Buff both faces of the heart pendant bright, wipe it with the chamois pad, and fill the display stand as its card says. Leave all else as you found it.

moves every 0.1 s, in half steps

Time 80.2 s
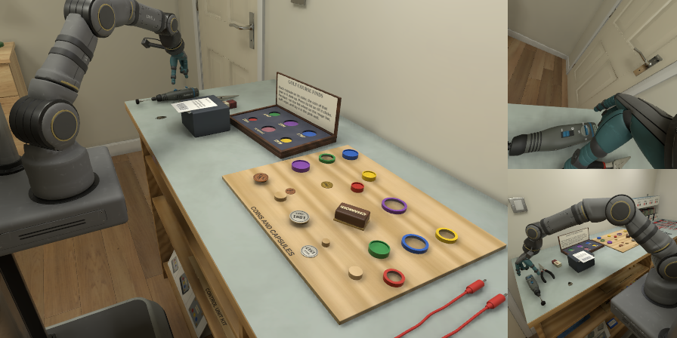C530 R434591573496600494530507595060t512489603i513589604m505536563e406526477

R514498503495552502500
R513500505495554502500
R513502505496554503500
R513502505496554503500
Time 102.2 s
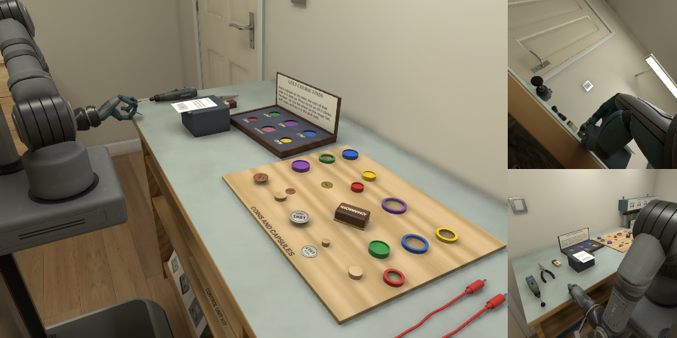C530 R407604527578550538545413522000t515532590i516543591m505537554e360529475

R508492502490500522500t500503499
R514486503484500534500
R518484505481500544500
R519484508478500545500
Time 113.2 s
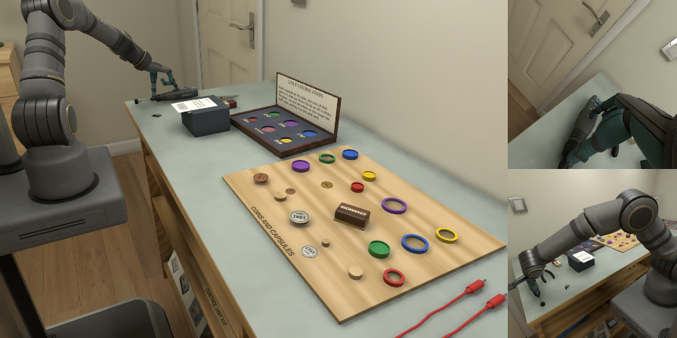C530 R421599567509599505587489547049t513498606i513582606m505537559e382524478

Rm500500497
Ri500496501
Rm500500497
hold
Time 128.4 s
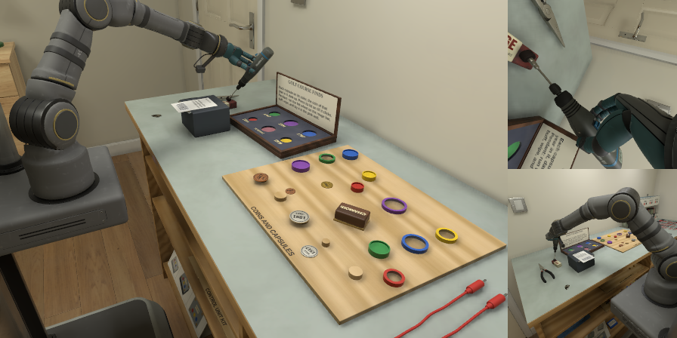C530 R498575544580554474530501595029t512518604i518560605m504561605e405523473

R503496499
R504496500501500498500
hold
R504498500
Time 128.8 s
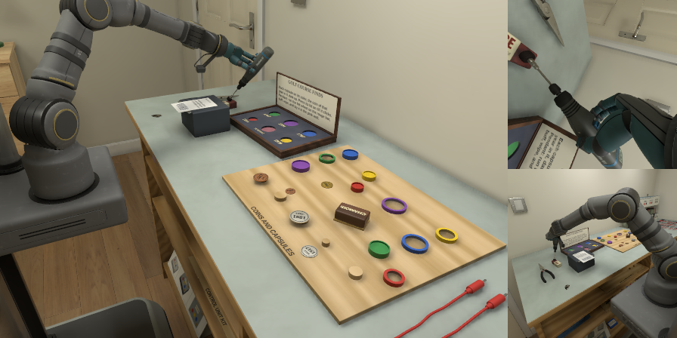C530 R498575544581553474530500595029t512518604i518560605m504561605e406523474

R504498500
R506498501
hold
hold
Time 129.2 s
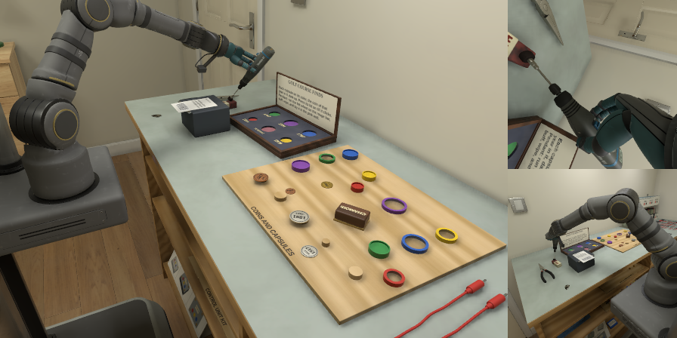C530 R499575545581553474530500595029t512518604i518560605m504561605e406523474

Rt503527491
hold
R499498497
R497498496
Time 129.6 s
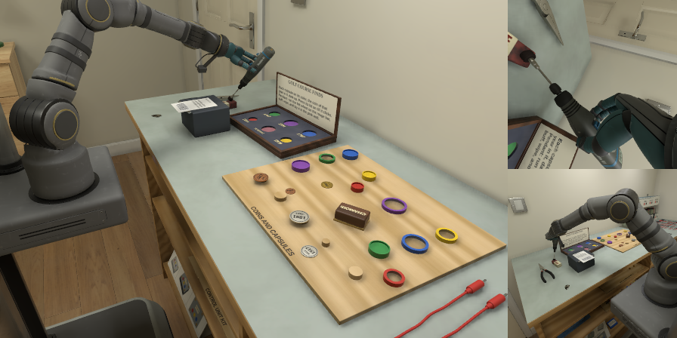C530 R499575545581553474530500595029t513518604i518560605m504561605e406523474

R496498495
R496498495
R496498495
hold
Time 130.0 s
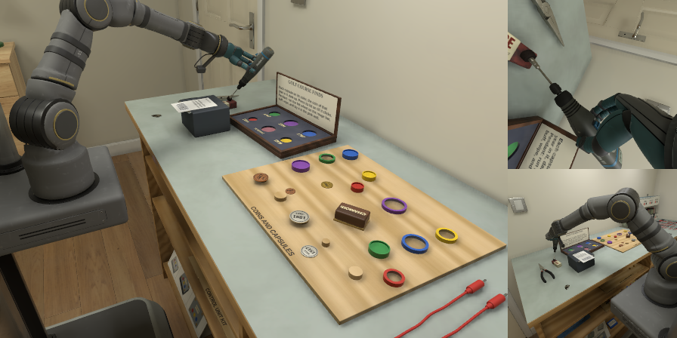C530 R498575544581553475530500595029t513518604i518560605m504561605e405523474

R497498496
hold
hold
R501498498
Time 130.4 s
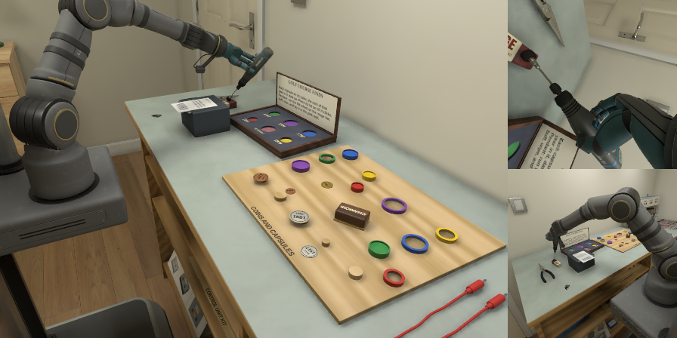C530 R498575544581553475530500595029t513518604i518560605m504561605e405523473

R503498499
R504498500499500497500
R506498501
hold
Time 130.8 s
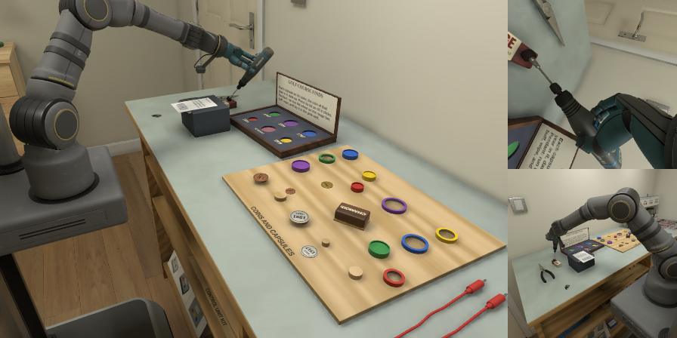C530 R498575544581552474530500595029t513518604i518560605m504561605e405523474

R504498500
R504498500
R504498500
hold
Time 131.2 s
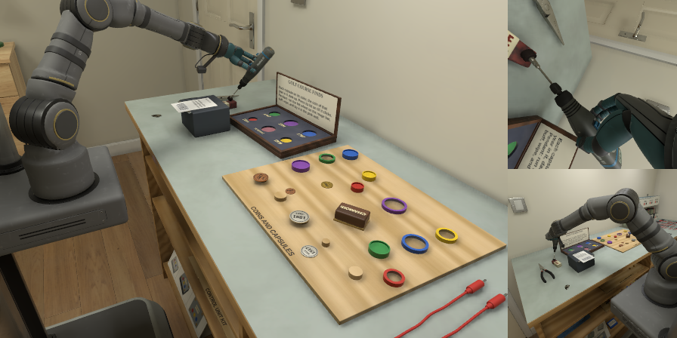C530 R499575545581552474530500595029t513518604i518560605m504561605e406524474

hold
hold
R499498497
R497498496
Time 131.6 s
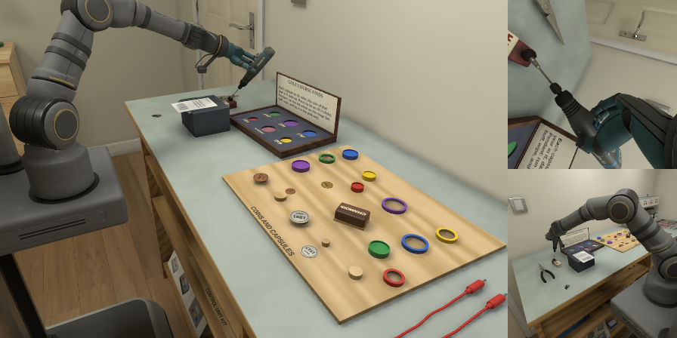C530 R499575545581552474530500595029t513518604i518560605m504561605e406524474

hold
R497498496
hold
hold
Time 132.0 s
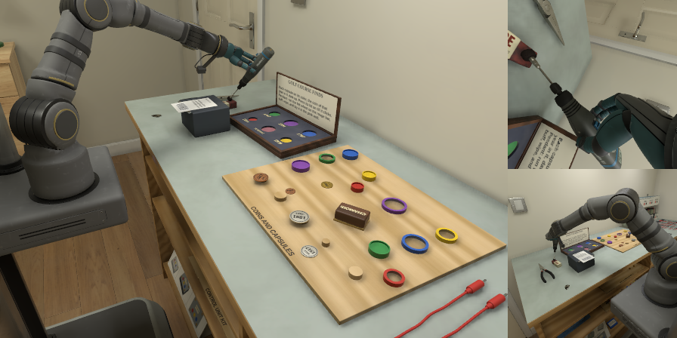C530 R498575544581552474530500595029t513518604i518560605m504561605e405523474

hold
hold
R499498497
hold
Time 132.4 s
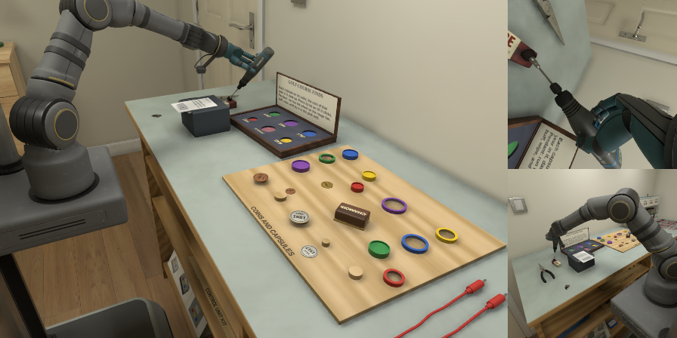C530 R498575544581552474530500595029t513518604i518560605m504561605e405523474

R497498496
hold
hold
R499498497
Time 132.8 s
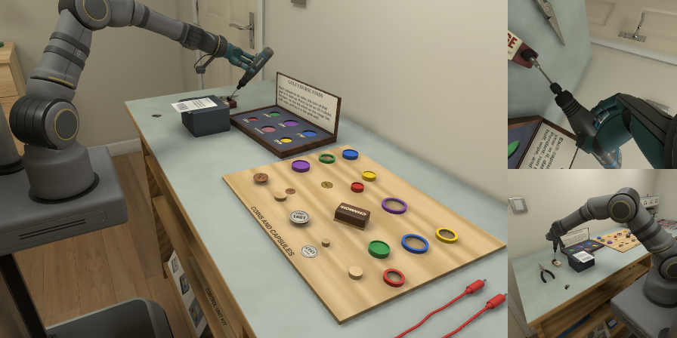C530 R498575544581552474530500595029t513518604i518560605m504561605e405523474

hold
R501498498
R504498500
hold
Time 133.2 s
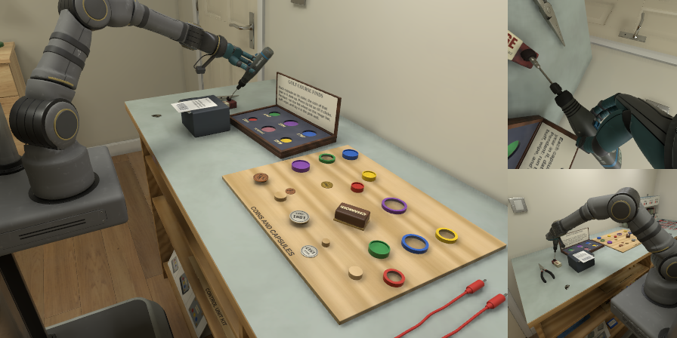C530 R498575544581552474530500595029t513518604i518560605m504561605e405523474

R504498500
hold
hold
hold
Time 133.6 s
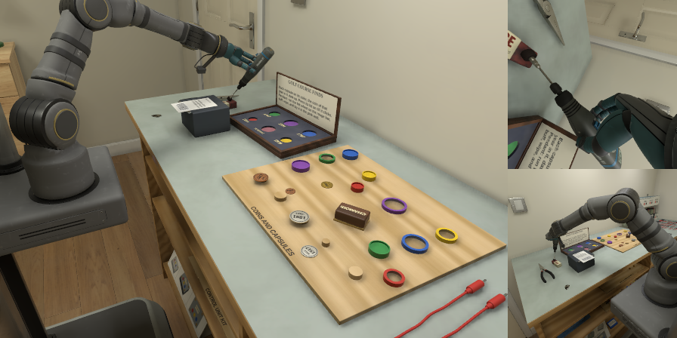C530 R498575544581552474530500595029t513518604i518560605m504561605e405523474

hold
R501486498503500511500
R497474496507500520500
R469464486507502520500
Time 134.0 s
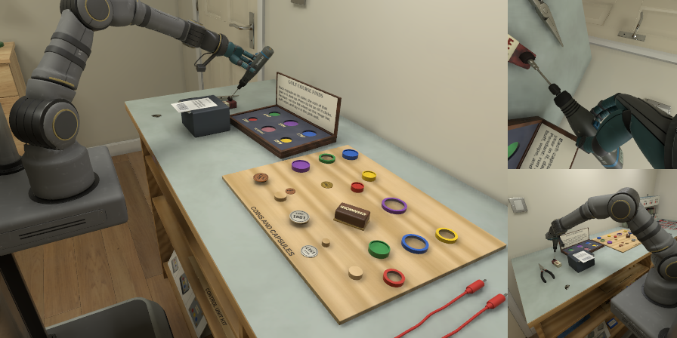C530 R498574544579556475530500595029t513518604i518560605m504560605e407523472

R435466474
R401476464502500505500
R386486459t503528491i499482495m501490496
R382496454
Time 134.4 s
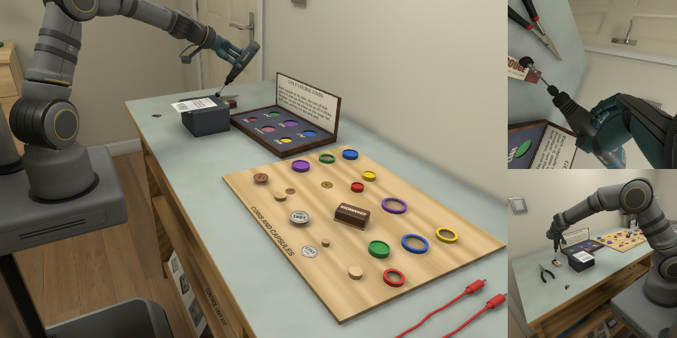C530 R488570541576561476530500595029t514518604i518560605m504560605e401515464

R382502454
R382508454t501528491m500490497
R383510455
R383512455
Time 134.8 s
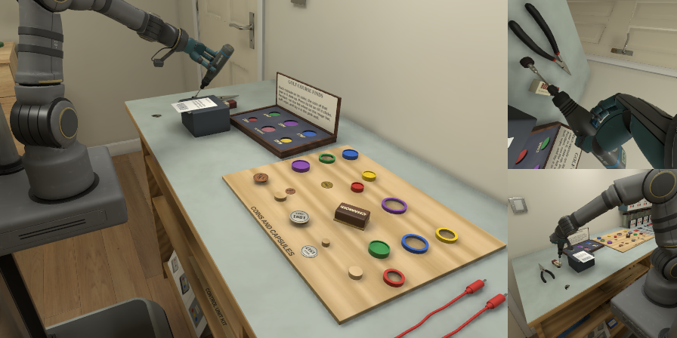C530 R469570534576561476530500595029t515518604i518560605m505560605e394510453

R385514456500502500500
R392516460t501526492i498483495
R405518465
R428518473
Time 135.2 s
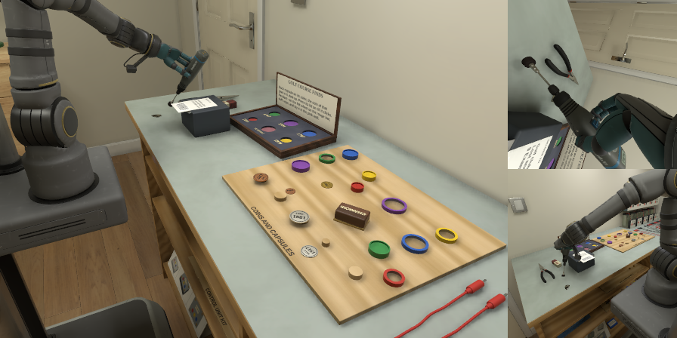C530 R449573527576561476530500595029t514518604i517560605m504560605e391507444

R451516480499502502500
R474510488
hold
Rt500526492i500484495m500491497
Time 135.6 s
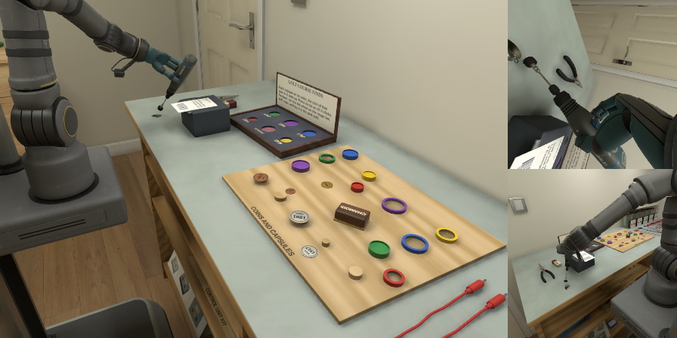C530 R443575524575561475531500595029t514518604i516560605m504560605e390507442

R501500498
hold
hold
hold
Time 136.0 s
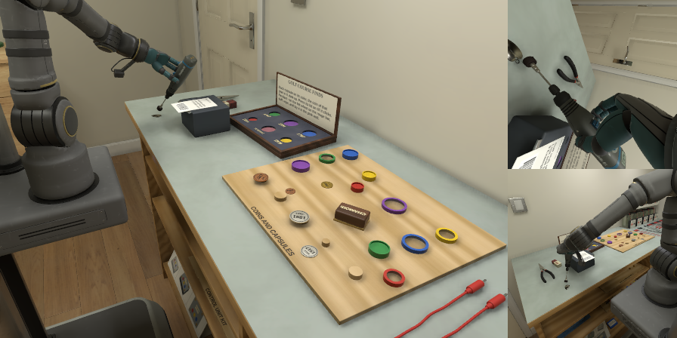C530 R443576524575561475531500595029t514518604i517560605m504560605e390507442

Rt499527491i500483495
hold
hold
R498500499
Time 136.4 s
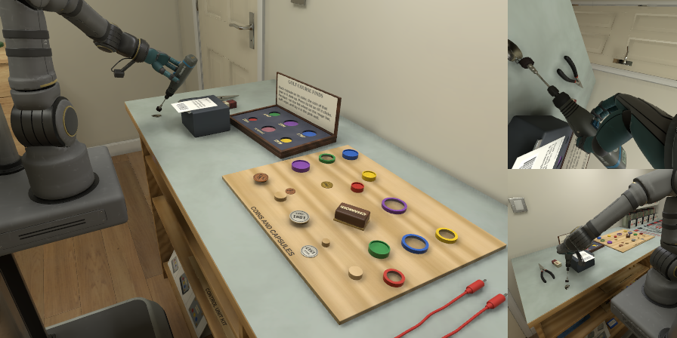C530 R443576524575561475531500595029t513518604i517560605m504560605e390507442

R491506504496496503500
R481514510494494503500
R481518510494494503500
R487518507496496503500
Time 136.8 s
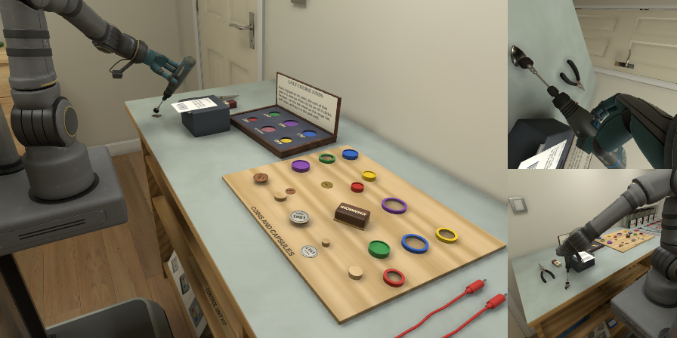C530 R441577525575561475530502595029t512518604i517560605m504560605e390507444

R495514502
R501510498
R501506498497498496500
R501502498498498492500
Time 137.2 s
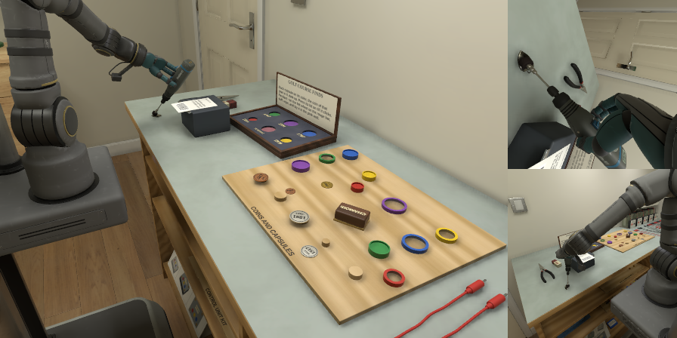C530 R440580526575561475528504596029t512518604i517560605m504560605e390507445

R500500500496498486500
R500500500496500486500
R498498499497500489500
R498498499
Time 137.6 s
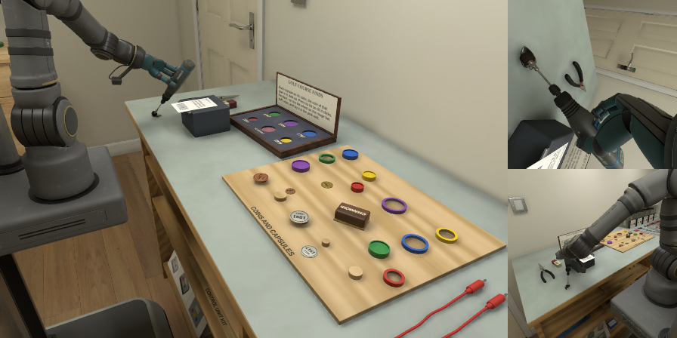C530 R440580526579556475528504596029t512518604i517560605m504560605e389508446

R498498499
Rt501526492i500484496
hold
hold
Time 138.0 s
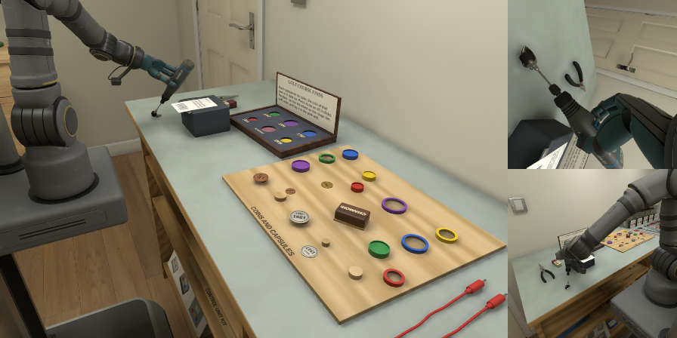C530 R439580526580555474528504596029t512518604i517560605m504560605e389508447

hold
Rt501525492
R504498497499500497500
R505498498t502524493i500485496
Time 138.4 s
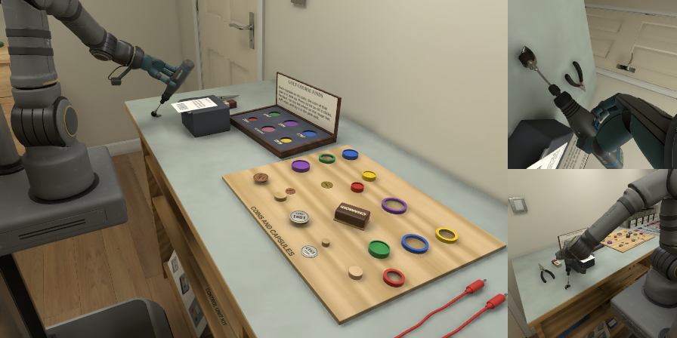C530 R439580526580555474528504596029t512518604i517560605m504560605e389508447

R506498497
hold
R506498497
hold
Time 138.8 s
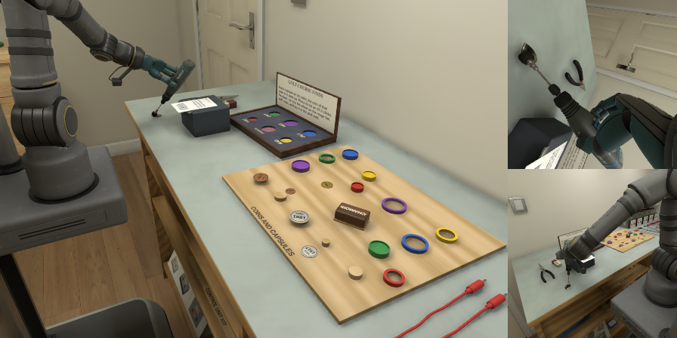C530 R440580526580554474528504596029t512518604i518560605m504560605e389508447

hold
hold
hold
R500498500
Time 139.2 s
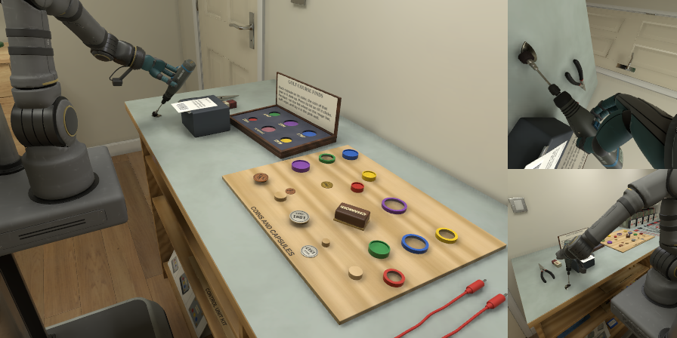C530 R440580526580554474528504596029t512518604i518560605m504560605e389508447

hold
R497500501
hold
hold
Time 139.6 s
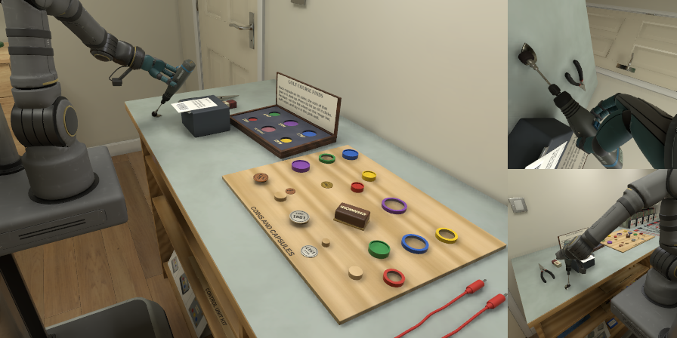C530 R440580526580554474528504596029t512518604i518560605m504560605e389508447

R501498498
hold
hold
hold
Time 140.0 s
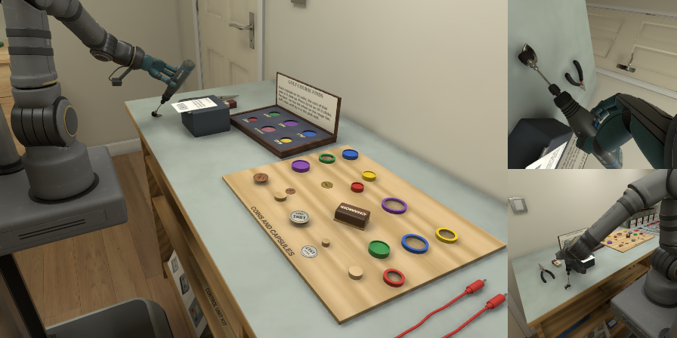C530 R440580526580554474528504596029t512518604i518560605m504560605e389508447

hold
hold
R500498500
R498498499
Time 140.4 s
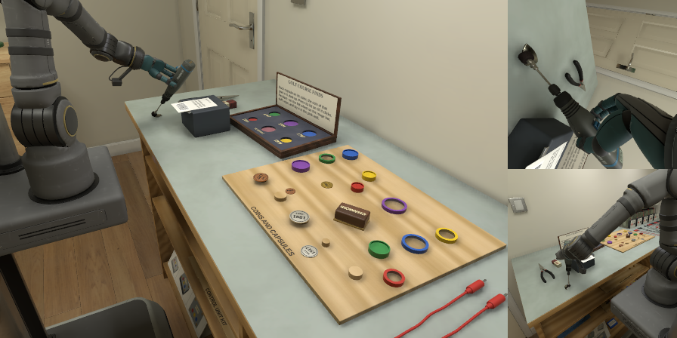C530 R440580526580554474528504596029t512518604i518560605m504560605e389508447

hold
R498498499t503524493
hold
hold
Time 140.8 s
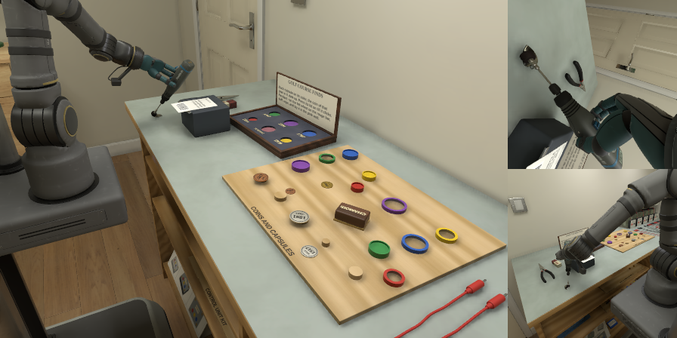C530 R439580526580554474528504596029t513518604i518560605m504560605e389508447

hold
hold
R504500497t502525492
R505500498
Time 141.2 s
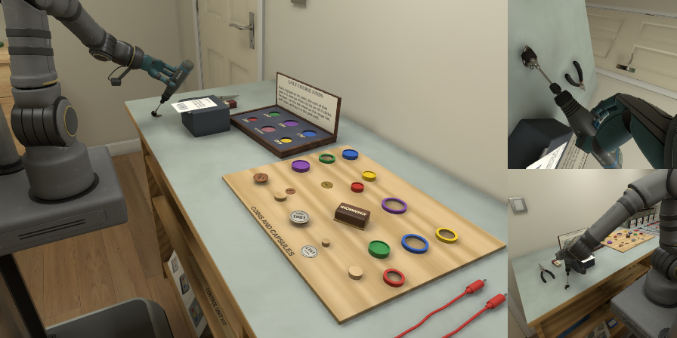C530 R439580526580554474528504596029t514518604i518560605m504560605e389508447

R506498497
R507498499
R505498498t501526492i499484495
R505498498
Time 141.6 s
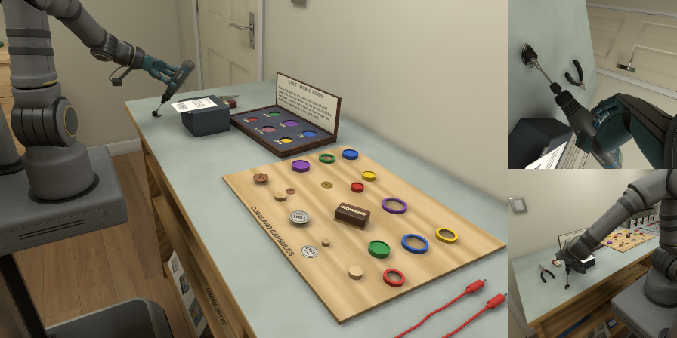C530 R440580526580554474528504596029t514518604i518560605m504560605e389508447

hold
hold
hold
R500498500
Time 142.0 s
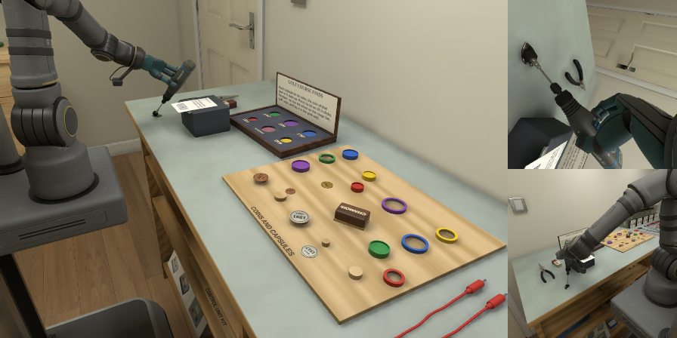C530 R441580526580554474528504596029t514518604i517560605m504560605e389508447

R498498499t501527491i500483495
hold
R496500500
R496500500501500498500
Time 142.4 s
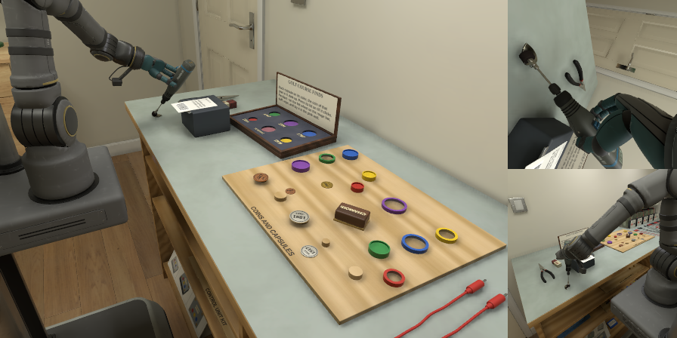C530 R440580526580554474528504596029t513518604i519560605m504560605e389508447

hold
R498498499
hold
hold
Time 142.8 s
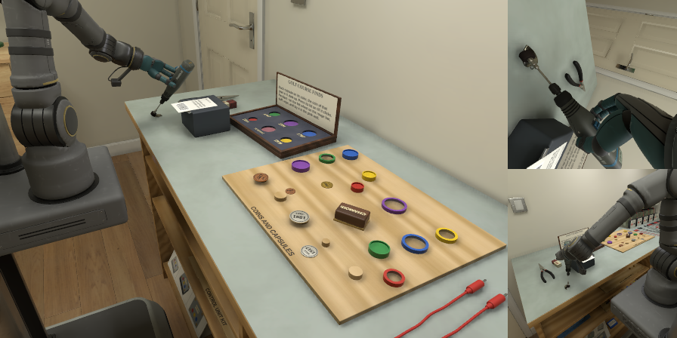C530 R439580526581553474528504596029t513518604i519560605m504560605e389508447

hold
R503498499
R505498498
hold
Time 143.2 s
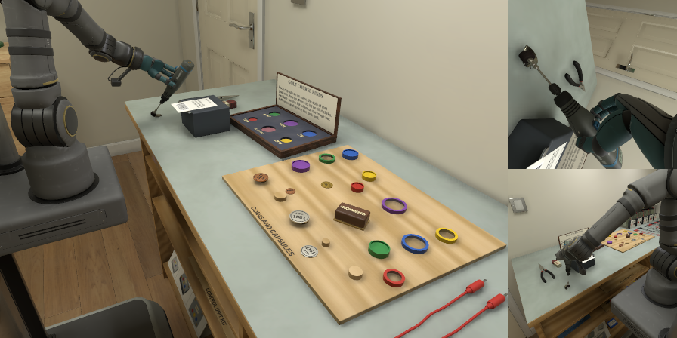C530 R439580526581553475528504596029t513518604i519560605m504560605e389508447

R506498497
R506498497
hold
R505498498t502526492i499484496m499490496
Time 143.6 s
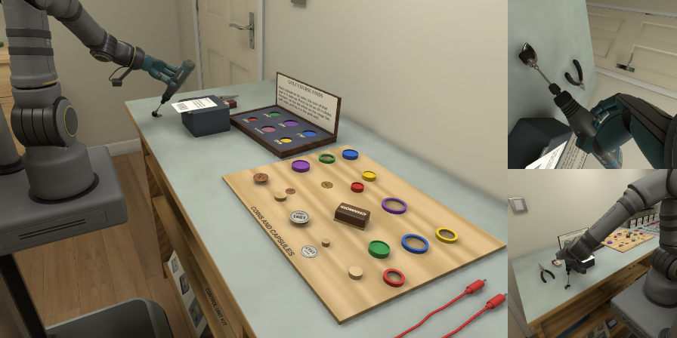C530 R440580526581553475528504596029t513518604i519560605m504560605e389508447

hold
hold
hold
R500500500498500499500
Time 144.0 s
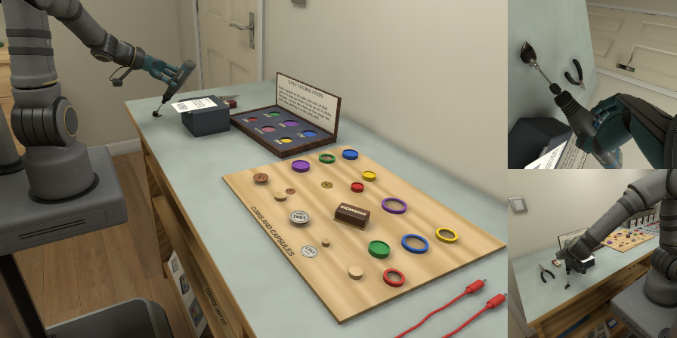C530 R441580526581553474528504596029t513518604i519560605m503560605e389508447

R498500499t502525493i499485496
hold
R496498500
hold
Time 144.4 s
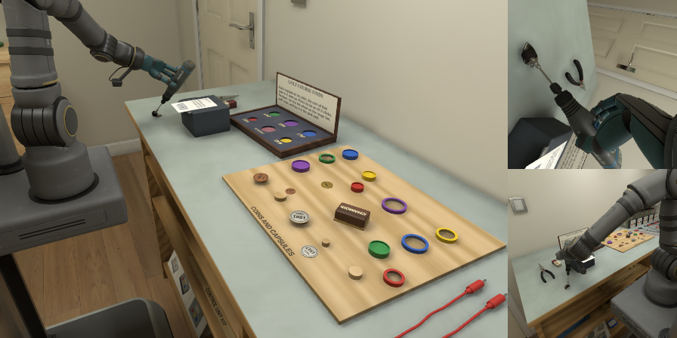C530 R440580526581553474528504596029t513518605i519560605m503560605e389508447

R496498500t501524493i499486496m501491497
hold
hold
hold
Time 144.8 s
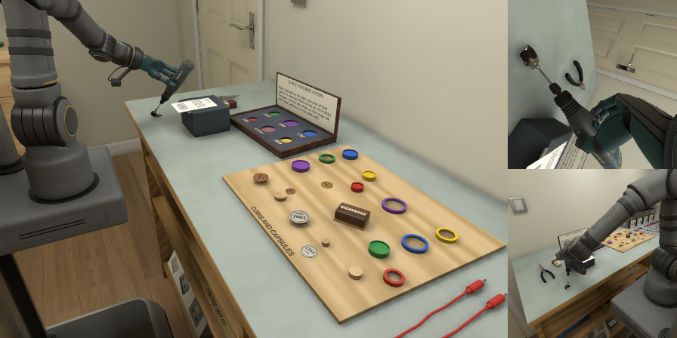C530 R439580526581553474528504596029t513518605i519560605m504560605e389508447

hold
R503498499
R505498498
R505498498501500498500
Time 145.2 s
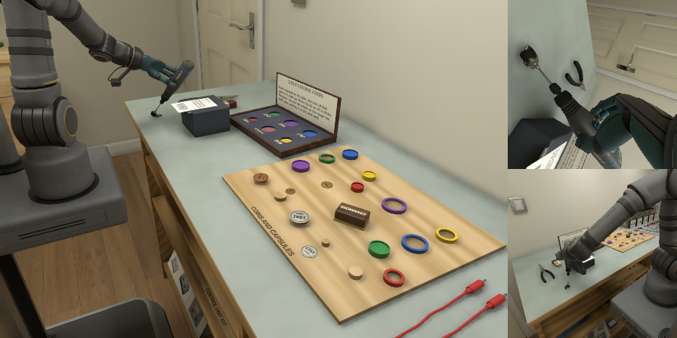C530 R439580526581553474528504596029t513518605i519560605m504560605e389508447

R506498497
R505498498
R505498498
R505498498
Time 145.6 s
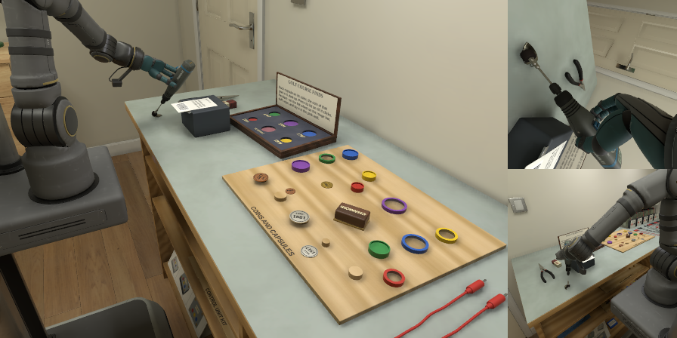C530 R440580526581552474528504596029t513518605i519560605m504560605e389508447

hold
hold
hold
R500500500
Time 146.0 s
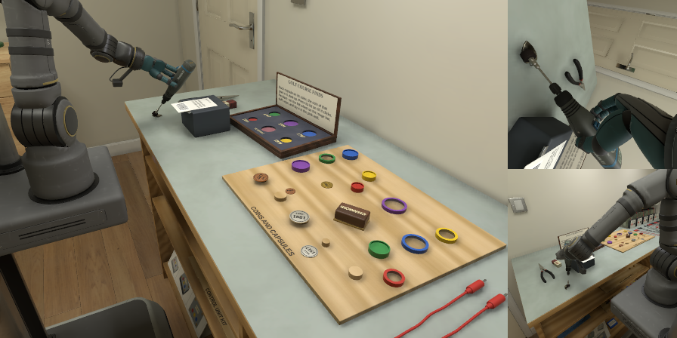C530 R440580526581552474528504596029t513518605i519560605m504560605e389508447

R498500499
hold
R498498499
hold
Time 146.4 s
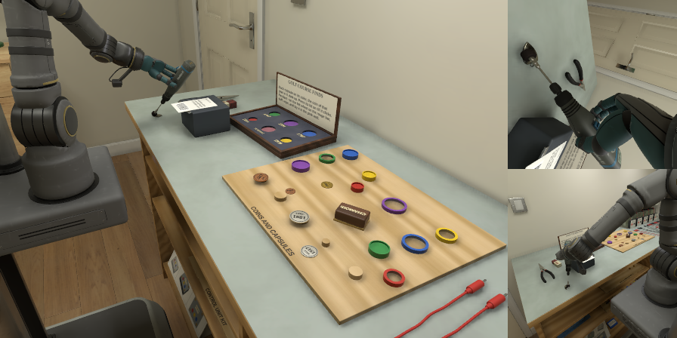C530 R440580526581552474528504596029t513518605i519560605m504560605e389508447

hold
hold
hold
hold
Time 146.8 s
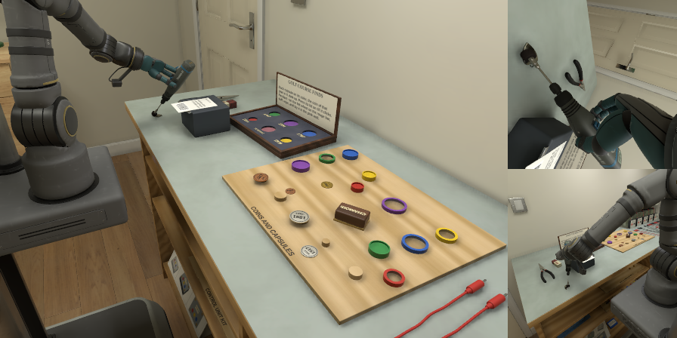C530 R440580526581552474528504596029t513518605i519560605m504560605e389508447

hold
hold
R500498500
R498498499
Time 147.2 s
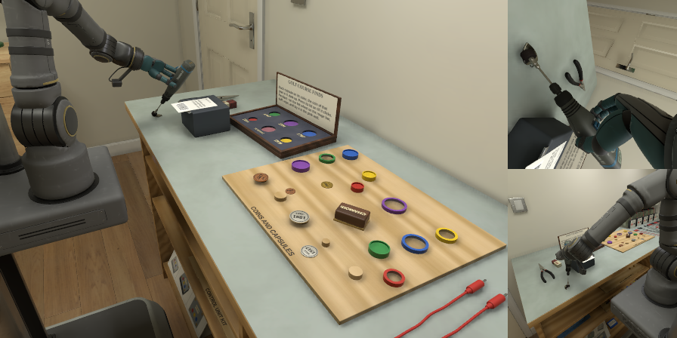C530 R440580526581552474528504596029t513518605i519560605m504560605e389508447

hold
hold
hold
R503498499
